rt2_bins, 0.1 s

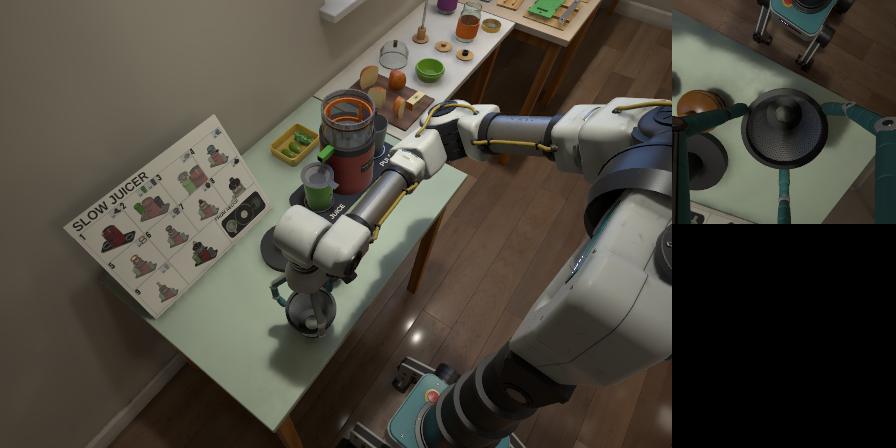R 401 108 104, -1 0 -100, 0 100 0, 106, tips 0 -58 199, 51 30 199, -52 30 200. Base. Camera 105 367 990, 37 -43 -82, -76 -65 0

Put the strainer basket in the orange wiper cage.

0 134 117 142 128 128 128 123 128 128 128 128 128 128 128 128 128 128 128 128
